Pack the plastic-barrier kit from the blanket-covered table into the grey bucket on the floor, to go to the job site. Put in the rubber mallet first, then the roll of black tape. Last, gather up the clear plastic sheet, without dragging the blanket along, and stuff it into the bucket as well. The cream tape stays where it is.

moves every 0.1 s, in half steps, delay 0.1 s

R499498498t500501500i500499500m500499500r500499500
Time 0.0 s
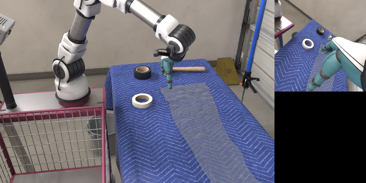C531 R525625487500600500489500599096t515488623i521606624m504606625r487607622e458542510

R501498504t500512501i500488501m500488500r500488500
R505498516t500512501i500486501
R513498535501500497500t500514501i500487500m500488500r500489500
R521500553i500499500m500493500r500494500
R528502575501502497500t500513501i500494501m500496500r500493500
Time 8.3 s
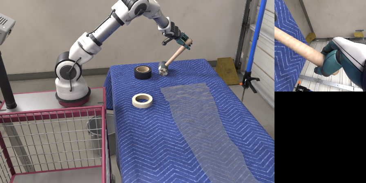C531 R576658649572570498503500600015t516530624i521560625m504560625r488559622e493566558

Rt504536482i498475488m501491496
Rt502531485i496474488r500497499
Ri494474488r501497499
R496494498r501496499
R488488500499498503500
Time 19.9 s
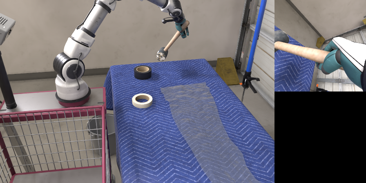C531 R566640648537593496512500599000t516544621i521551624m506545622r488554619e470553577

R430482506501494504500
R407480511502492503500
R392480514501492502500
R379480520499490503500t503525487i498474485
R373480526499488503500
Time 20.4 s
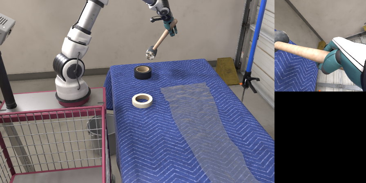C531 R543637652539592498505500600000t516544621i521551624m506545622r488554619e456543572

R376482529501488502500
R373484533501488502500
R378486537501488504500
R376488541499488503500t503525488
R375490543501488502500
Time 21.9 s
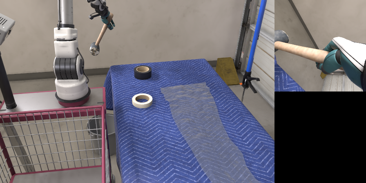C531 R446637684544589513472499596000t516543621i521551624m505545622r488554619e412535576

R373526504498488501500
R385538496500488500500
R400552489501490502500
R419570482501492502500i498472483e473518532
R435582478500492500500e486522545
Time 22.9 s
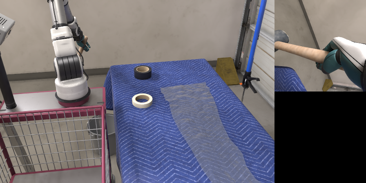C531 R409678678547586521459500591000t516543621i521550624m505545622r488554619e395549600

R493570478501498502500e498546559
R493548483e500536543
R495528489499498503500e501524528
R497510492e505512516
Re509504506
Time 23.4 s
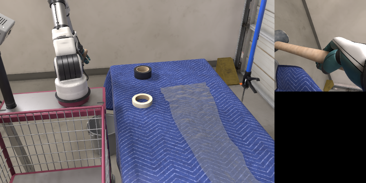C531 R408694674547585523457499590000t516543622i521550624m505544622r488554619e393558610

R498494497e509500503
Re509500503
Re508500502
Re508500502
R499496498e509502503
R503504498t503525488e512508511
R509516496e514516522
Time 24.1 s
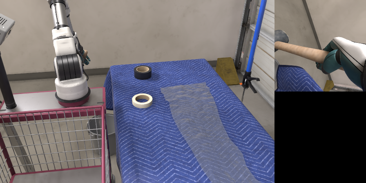C531 R408695674547585523457499590000t516543622i521550624m505544622r488554619e393558611

R521536491498500501500e520530537
R528554489e526546550
R538576485e534566566
R544590483e539584575
R553602482e546600577
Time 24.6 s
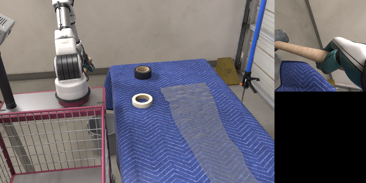C531 R415710672548585523457500590000t516543622i521550624m505544622r488554619e397568621

R555604481498498504500e550608573
R555604481i497472482e552612564
R553606482e553616556
R553606487e555618548
R551600493499498503500e552612535
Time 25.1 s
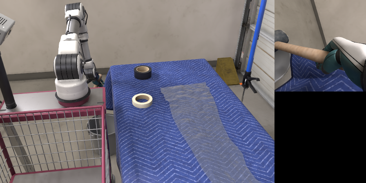C531 R430740668548585523457500590000t516543622i521550624m505544622r488554619e408597639

R550598500e551608526
R549594506e547600517
R545590514497500502500e543594510
R538586518e537588505
R528584520497500502500e527586501
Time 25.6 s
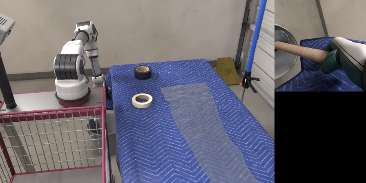C531 R444768670548585522456501590000t516543622i521550624m505544622r488554619e419626645

R516584518496500501500e518586498
R502582518e506582494
R490578518497500499500t505532482i498480490e495582492
R479576516496500498500e486578490
R472574516496500498500e480578487
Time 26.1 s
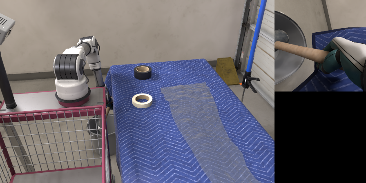C531 R446792675551584520456505590000t516544621i521551624m505544622r488554619e420649645

R473570513496500498500e479574483
R473566513498498497500e481572482
R472562511498498497500e481570479
R472556511499498498500e480566477
R473554510499500498500e481564474
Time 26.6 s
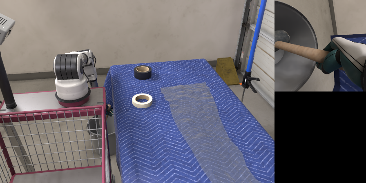C531 R439813679555581519456509589000t516544621i520552625m505545622r488554619e411673639

R475552509498500497500e484564472
R477548508498500497500e486560471
R479544509499498498500e487558470
R481538508499498498500e493552471
R484528505499500498500e498542475
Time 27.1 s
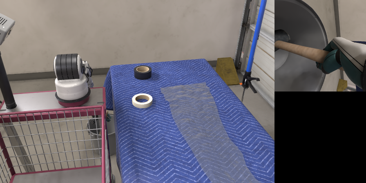C531 R434828682560578519456512589000t516545621i520552625m505545622r488554619e406689631

R486518504e501530483
R491508501e504518488
R496500501e507510496
R497496499i498476488e506504498
Re507500500
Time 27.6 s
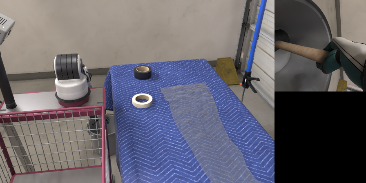C531 R432831682560577519456512589000t516545621i520552625m505545622r488554619e406693628

hold
R499492498498500501500
hold
hold
R500498500500500500500t503523488i498482492
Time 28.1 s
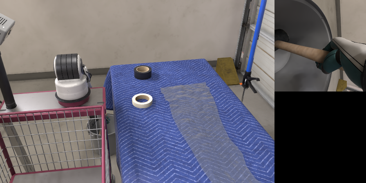C531 R432831682561577519456512589000t516545621i522552625m505544622r488554619e405693628

Rt501508497i499494498m500499500
Rt500499500i501501500m500501500r500501500
Rt500497500i501502500m500503500r500504500
Rt499496500i501504499m501506500r500506500
Rt498480502i501520500m501523504r500513501
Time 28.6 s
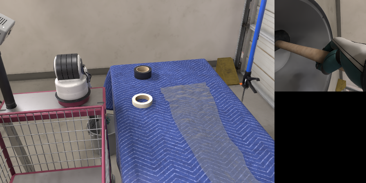C531 R432831682561577519456512589000t518541621i522556625m506547622r488557619e405694628

Rt497468502i501526499m501526504r500518502
Rt498475502i499518500m499519502r500513502
Rt499491501i499506500m498513500r500510501
Rm498507500
Ri499499500r500504500
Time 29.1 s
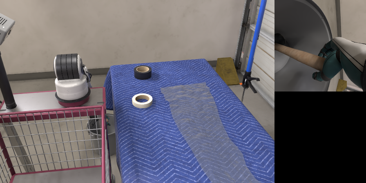C531 R432831682561577519456512589048t515514624i522578625m505576625r488577621e406693628

hold
hold
hold
hold
Re510500501
R500496500
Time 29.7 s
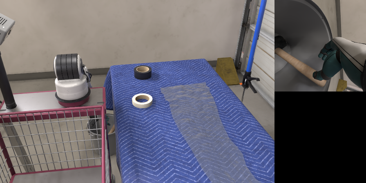C531 R432831682561577519456513589047t515516624i521578625m504577625r488578621e406693628

R501496502e514500500
hold
hold
hold
R499488498t500496500i500504500m500505500r500504500
R499478498
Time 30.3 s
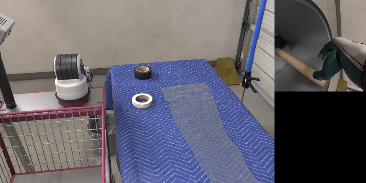C531 R432831682561577519456513589047t515516624i521578625m504578625r488578621e408692629

R499460498
R498444497499500503500
R493426493498500508500
R488412486498502511500
R484400482497502517500
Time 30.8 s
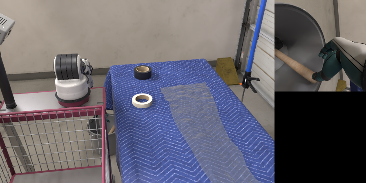C531 R431818681558580519456511589055t515512624i521582625m504582625r488582621e408674638

R481394479495502522500e541380540
R481386479493502526500e557372532
R481380482491502527500e563368523
R482374488490500528500e570364512
R486370493490498528500e575364498
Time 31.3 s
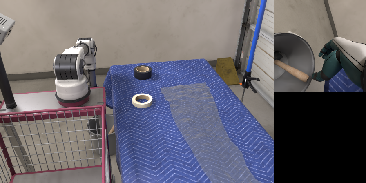C531 R425789676540591514455506589055t515512624i521582625m504582625r488582621e421640645

R491364497489498527500e579360486
R492364498489498524500
R494360502491498523500
R495360503492498520500
R497364502492496517500
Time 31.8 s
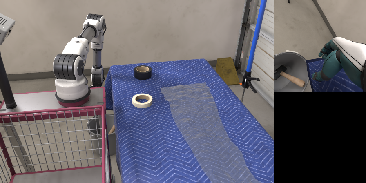C531 R422757675520598508453503588055t515512624i521582625m504582625r488582621e436611641

R499362503494496513500
R501360504495498510500
R501364504497498509500
R501364504497496509500
R502366503495496508500
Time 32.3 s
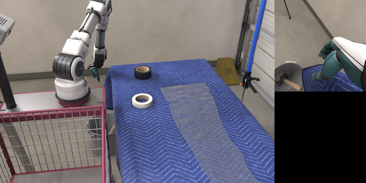C531 R421722676509600504450501587055t515512624i521582625m504582625r488582621e448580624

R507366503495498508500
R513370498497498509500
R531386492497496507500
R548402483499496506500
R571422473
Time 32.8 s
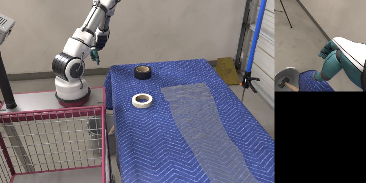C531 R425689676502600501447501585055t515512624i521582625m504582625r488582621e464562599

R592440461499496503500
R605456453
R614468447499496503500e597544389
R619474444499496503500e587550388
R619480441498496501500e576556390
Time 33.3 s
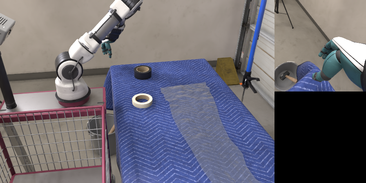C531 R449675665501600501445500583055t515512624i521582625m504582625r488582621e490567570

R614484440500496500500
R614488437500496500500
R616492436500496500500
R616496433499496498500
R611502437499496498500
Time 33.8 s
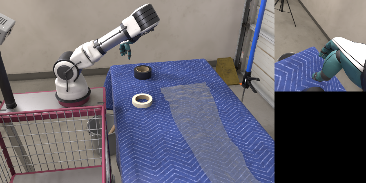C531 R480671649500600501441499581055t515512624i521582625m504582625r488582621e506582541

R600508441500496500500
R586520449
R566530459498498501500e518548469
R545536470497498499500e515542483
R525532484
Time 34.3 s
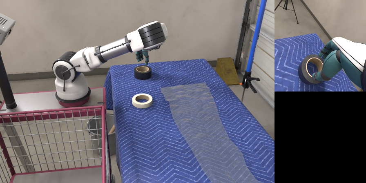C531 R507677634499600500439499579055t515512624i521582625m504582625r488582621e512597524

R511526491
R502516496
R499506498
hold
R497498499
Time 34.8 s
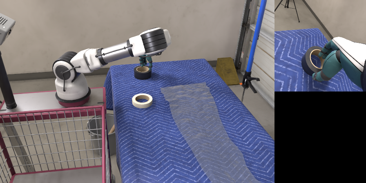C531 R509682632500600500439500579055t515512624i521582625m504582625r488582621e513599524

hold
hold
hold
R498496497
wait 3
R498504497
R498512497
R497526495
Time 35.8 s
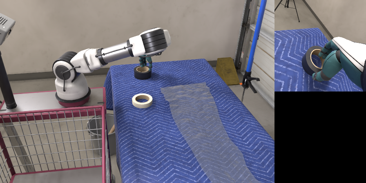C531 R509684632500600500439500579055t515512624i521582625m504582625r488582621e513600524

R497536495
R498542494
R498542494
R498530494
R499518496
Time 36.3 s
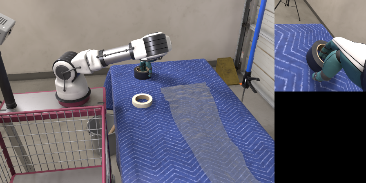C531 R509694631500600500439500579055t515512624i521582625m504582625r488582621e515604525

R498506497
R499500498
hold
hold
Rt500506500i500495500m500495500r500495500
hold
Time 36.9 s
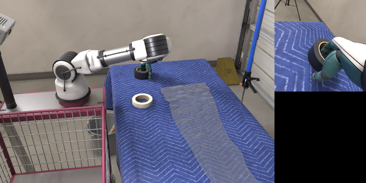C531 R509696631500600500439500579055t515512624i521582625m504582625r488582621e515606525

Rt500506500i500495500m500495500r500495500
Rt500504500i500495500m500495500r500495500
Rt500504500i500495500m500495500r500495500
Rt500504500i500495500m500495500r500495500
Rt500504500i500496500m500495500r500495500
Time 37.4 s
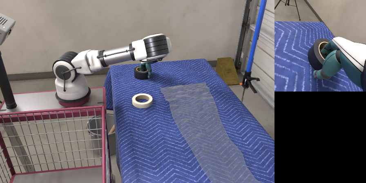C531 R509696631500600500439500579038t515520625i521573625m504573625r488573621e515606525

Rt500504500i500496500m500495500r500495500
Rt500505500i500496500m500495500r500495500
Rt500505500i500496500m500495500r500495500
Rt500505500i500496500m500495500r500496500
Rt500505500i500496500m500495500r500495500
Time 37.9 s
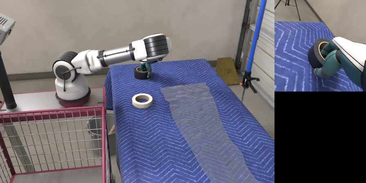C531 R509696631500600500439500579024t515527625i521567625m504566625r488566621e515606525

Rt500505500i500495500m499495500r499500500
Rt500505500i501500500m499495500r500501500
Rt500503500m500495500
Rt500500499i500501500m500494500
Rt501509497i499493498m500497498r500499500
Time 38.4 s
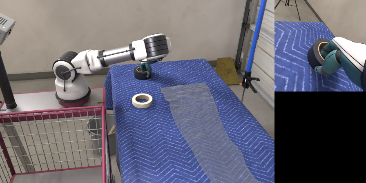C531 R509696631500600500439500579016t515531625i521565625m504559626r488565622e515606525

Rt503526490i499485495m501493496r500497499
Rt505539482i499479492m501490494r500495498
Rt505540480i499477491m501488494r500495498
R498494497t504538480
R499488498
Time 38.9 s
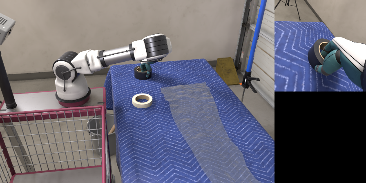C531 R509696631500600500439500579011t516534624i519563625m504559625r488563621e515606525

R499478498503500501500i502476490
R499466498508498505500t503536481m501487493
R499460498515496512500
R500468500525496520500t500535482i505474489r500498500e509582448
R502474499533494529500
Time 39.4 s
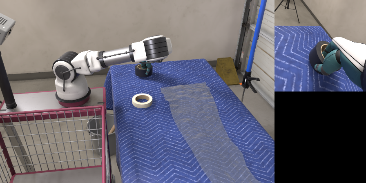C531 R509691631496600505437493578010t518536623i515564625m504559625r488561620e515608521

R503478498538492532500
R503480498542492535500
R502482499539492534500t499535482i505473489r500497499
R503486501535492532500
R500490500526494526500
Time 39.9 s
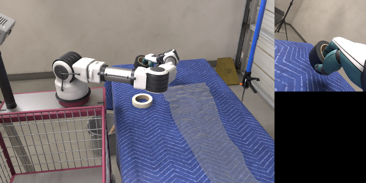C531 R509685633467588536441452564010t518536623i515564625m504559625r487561621e516641509

R500492500516498518500t498535482i504473488m501486493
hold
R499494498504500502500t497535482i502474489
Rt497538480i497480491m499487493
Ri496483493m499488494
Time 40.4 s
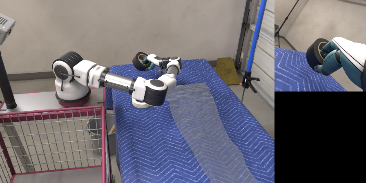C531 R509684633455577546447436555011t517532625i524560625m506558625r488564621e514654509

R497496499
R487494506498500497500t500539480i499481492
R475492514494500494500
R458488527492502491500
R441486541487504487500
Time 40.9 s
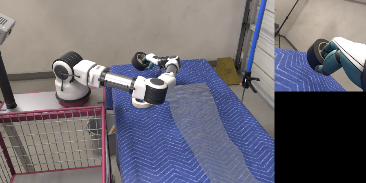C531 R506684635457578544445438556012t515533624i522561625m504558626r487564621e515652510

R418484554481506482500
R401480565479508478500
R388478571476508478500e511360593
R386478570475508476500e496340618
R382478565475506476500
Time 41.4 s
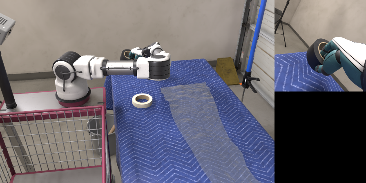C531 R482681652475593528440462571012t515533624i522561625m504558626r487564622e518616532

R380480557475506476500
R373480547473508477500
R370480535473508477500
R373486518474508479500
R378496508475510480500t501538481m501487493r501493498
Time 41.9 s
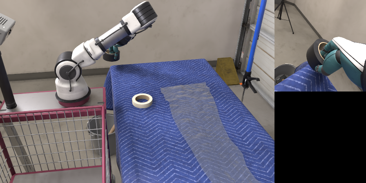C531 R454678664495600506440492579012t515533624i522561625m504558626r487564622e500577564

R400518496479512483500
R418540492481514486500
R442566488483518489500
R460588486487520492500
R476608485488522493500
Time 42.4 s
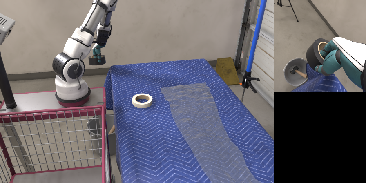C531 R429687663508599485451517585012t515533624i522561625m504559626r488564622e461556593

R486622485488524493500
R491628489491524494500
R495626492492520495500
R496628493492518495500t502538481
R496628493492516495500
